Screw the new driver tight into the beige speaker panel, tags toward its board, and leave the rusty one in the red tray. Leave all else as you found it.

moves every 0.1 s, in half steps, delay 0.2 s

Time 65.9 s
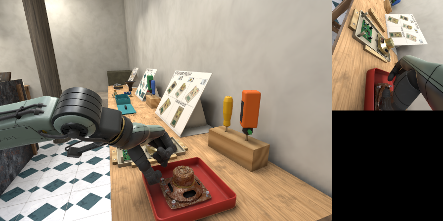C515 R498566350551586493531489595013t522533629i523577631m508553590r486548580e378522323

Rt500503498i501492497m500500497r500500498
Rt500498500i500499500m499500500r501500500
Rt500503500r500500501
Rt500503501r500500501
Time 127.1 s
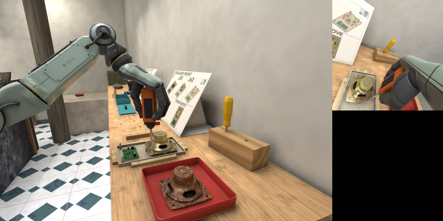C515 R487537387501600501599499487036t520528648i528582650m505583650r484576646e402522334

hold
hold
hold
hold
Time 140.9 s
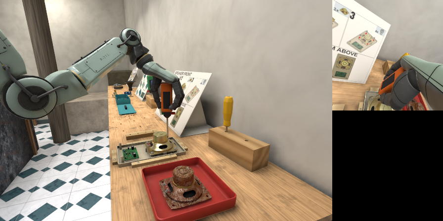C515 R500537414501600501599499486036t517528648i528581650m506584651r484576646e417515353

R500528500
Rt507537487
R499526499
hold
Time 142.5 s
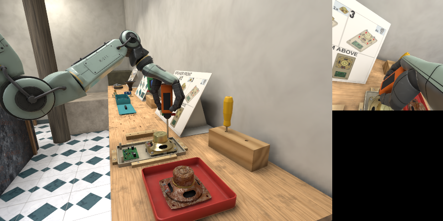C515 R500538414502600501599498486036t517528648i528581650m506584650r484576646e417515353

hold
hold
hold
hold
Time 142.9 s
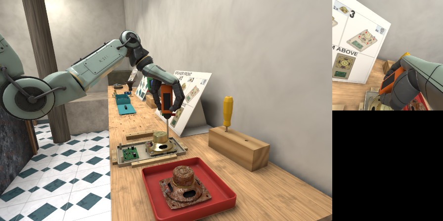C515 R500538414502600501599498486036t517528648i528581650m506584650r484576646e417515353

hold
hold
hold
hold
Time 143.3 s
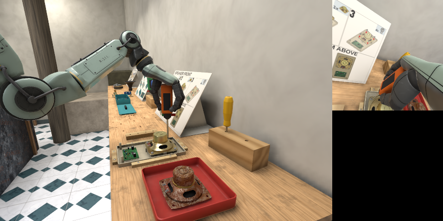C515 R500538414502600501599498486036t517528648i528581650m506584650r484576646e417515353

hold
R499518499499500501500
Rt513538488i498480493m499482494
hold
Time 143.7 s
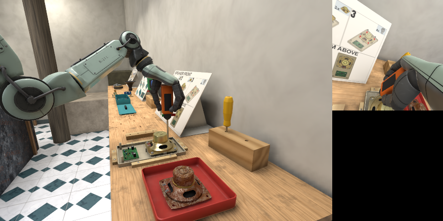C515 R500538414502600501599498487035t510527647i529579650m507586651r484576646e417515353

Rt521539488i498484494
hold
Rt522540487m498482494
hold
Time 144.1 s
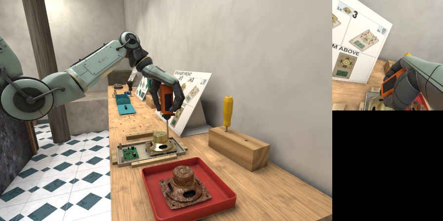C515 R500538414502600501599498489035t507527646i528577649m508585650r484576646e416515352

Rt524540487
hold
R500514497499500501500
R499504499499486501500t525541487
R499498499499468501500
R497496500499450501500
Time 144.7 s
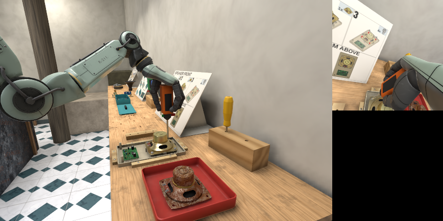C515 R500538414502600501600498491036t508526647i528577649m507585650r484576646e416516352

R497494500500440500500t520541486i498480494
R496494502503448500500t515540486i499478493m499485495
R496492502503464500500t509538486i499476492
R497490500503472500500t504538486i500474491
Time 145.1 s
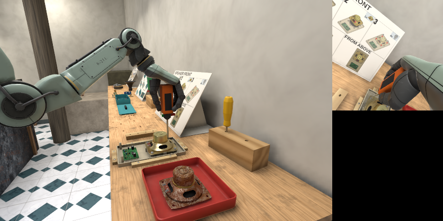C515 R499538413501600500594499534035t525528648i527582650m505582650r484576646e415518345

R497488500503476500500t501538486m501490496
R499490499500486500500t498538487
R499496499500496500500
Rt497538486
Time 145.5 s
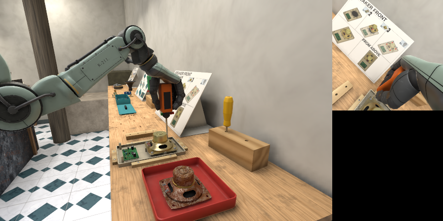C515 R499537414501600502585499552034t530528648i526582650m504579650r484576646e416518344

Rt497537486
Rt496537487
R501490499
R503480497
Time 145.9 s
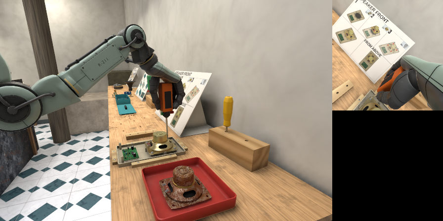C515 R499536414501600502584499554035t526528648i526582650m504581650r484576646e416518344

R518472489t499537487i500475492m501487496
R537468477499504501500
R558466463499508501500t499537487
R573464453500512500500
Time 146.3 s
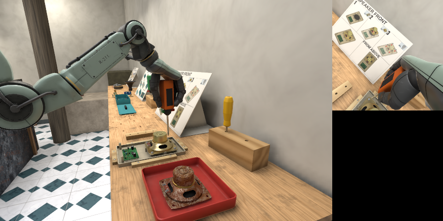C515 R500533413501600502585498553035t523528648i527582650m505582650r484576646e418517344

R580466445499516499500t499537487m501486495
R581468444499516499500
R581472444500516500500
R581474444500518500500
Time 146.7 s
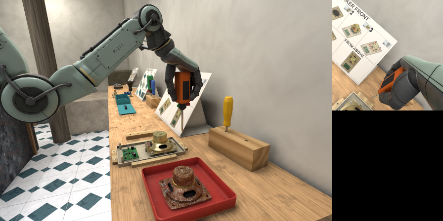C515 R518525402500600501590499544036t519528648i527582650m505584651r484576646e431512346

R584476447500518497500
R585478448500518497500
R588482451499516499500
R590486455499514499500t501536487m501484494
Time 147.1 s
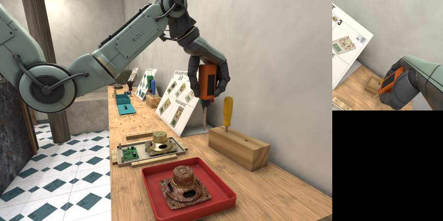C515 R536520389500600501595499532036t518528648i527582650m505584651r484576646e443506345

R585496464500512497500
R578506474500508497500
R555514485500504497500
R527518495500502497500
